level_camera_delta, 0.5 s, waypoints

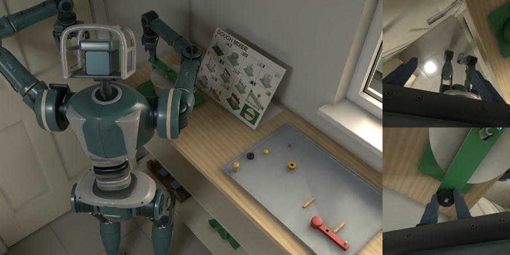R -188 1223 1615, -1 100 2, -12 2 -99, 29. L -479 1026 1414, 0 100 0, 100 0 -9, 110. Base. Camera 2203, -1 73 69, 100 1 0

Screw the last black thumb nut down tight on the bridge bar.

R501501499500501500514 L500500500 B500500500
